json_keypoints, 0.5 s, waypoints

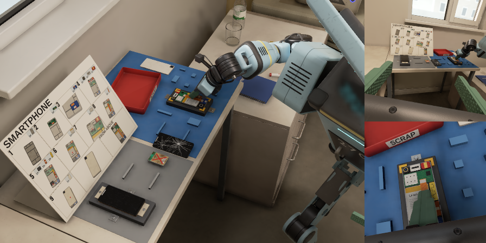R 200 -618 40, 25 -53 -81, -91 -42 -1, 0. L 410 110 252, 17 -98 -7, -98 -16 -9, 110. Base. Camera 986 257 1081, -45 -54 -71, -76 65 -1
{"right": {"points": [169.2, -553.9, 136.7, 208.9, -613.8, 40.1, 190.7, -622.3, 39.9]}, "left": {"points": [389.3, 228.3, 260.2, 345.8, 99.7, 246.3, 473.5, 121.0, 258.3]}, "base": [0.0, 0.0, 0.000]}

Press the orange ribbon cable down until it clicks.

{"right": {"points": [170.9, -556.8, 135.4, 212.4, -615.2, 38.3, 189.8, -625.7, 38.1]}, "left": {"points": [390.9, 224.9, 260.7, 347.5, 96.3, 246.3, 475.2, 117.5, 258.3]}, "base": [0.1, 0.0, 0.000]}
